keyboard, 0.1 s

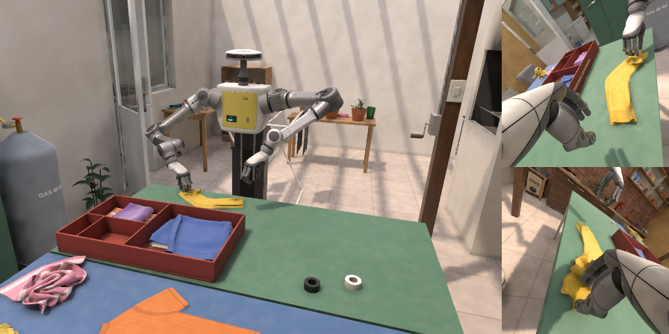R -345 765 1756, 4 100 -3, 77 -5 -63, 32, tips 15 26 134, 25 75 135, 6 75 136, -11 76 132. L 20 642 1587, 0 100 0, 88 0 47, 31, tips 15 -27 134, 25 -74 135, 6 -75 135, -11 -75 131. Base. Camera 1595, 1 34 94, 100 -2 0

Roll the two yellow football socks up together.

R> f1 x1
